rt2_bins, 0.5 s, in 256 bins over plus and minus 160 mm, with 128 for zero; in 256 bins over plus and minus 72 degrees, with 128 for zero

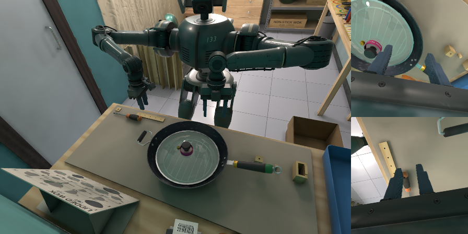R 410 -178 186, 0 0 -100, 100 1 0, 26. L 401 157 216, 21 5 -98, -26 96 -1, 63. Base. Camera 951 280 748, -63 -35 -69, -39 91 -10

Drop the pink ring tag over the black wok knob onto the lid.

1 128 128 128 128 128 128 195 128 128 128 128 128 128 109 128 128 128
